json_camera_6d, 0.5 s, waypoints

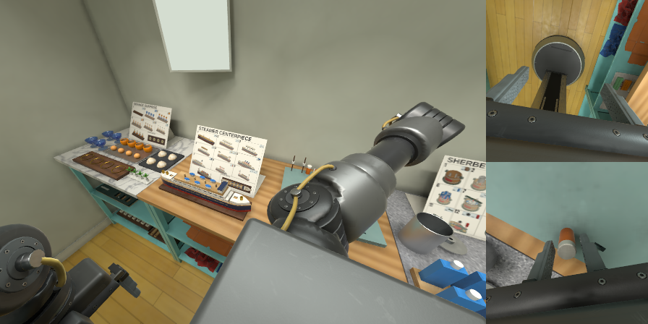R 575 161 754, 0 81 58, -46 -52 73, 39. L -228 266 252, 0 81 58, 45 -52 73, 110. Base. Head -63 35. Camera 631, 0 -81 -58
{"right": {"position": [0.575, 0.161, 0.754], "rotation": [-0.890, 0.268, -0.368, -0.455, -0.515, 0.726], "gripper": 0.039}, "left": {"position": [-0.228, 0.266, 0.252], "rotation": [-0.891, -0.263, 0.370, 0.454, -0.517, 0.726], "gripper": 0.110}, "base": [0.000, 0.000, 0.000], "head": [-1.099, 0.619]}

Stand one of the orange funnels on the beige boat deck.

{"right": {"position": [0.575, 0.161, 0.755], "rotation": [-0.890, 0.268, -0.368, -0.455, -0.515, 0.726], "gripper": 0.014}, "left": {"position": [-0.228, 0.266, 0.252], "rotation": [-0.891, -0.263, 0.370, 0.454, -0.517, 0.726], "gripper": 0.110}, "base": [0.000, 0.000, 0.000], "head": [-1.098, 0.619]}
